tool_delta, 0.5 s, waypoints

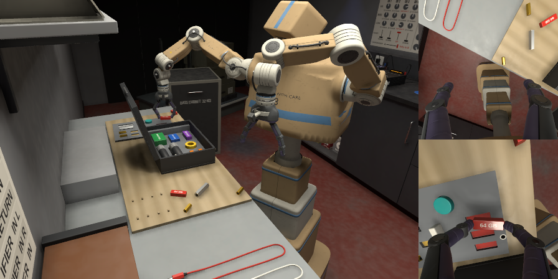R -247 619 1540, 0 100 0, 100 0 9, 52, tips 0 -34 146, 0 35 146. L 171 457 873, 0 100 0, -79 0 61, 126, tips 0 75 146, 0 -74 147. Base. Camera 686, 0 45 90, 100 1 0

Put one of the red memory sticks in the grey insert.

R494477509501500471485t500515497i500479495 L500500500500500500500 B500500500
